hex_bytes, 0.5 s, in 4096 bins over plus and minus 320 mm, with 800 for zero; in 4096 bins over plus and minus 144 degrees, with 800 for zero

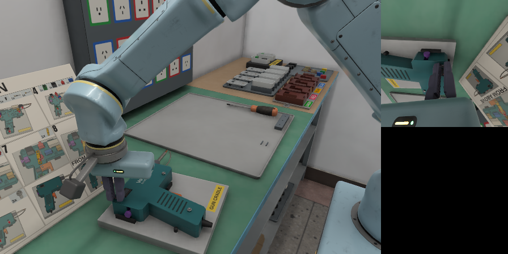R -139 349 396, 0 100 0, -100 0 9, 7. Base. Camera 414, 1 46 89, 100 -1 0

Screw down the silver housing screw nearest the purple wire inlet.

7EB7F48007FF801B59FFF800800800
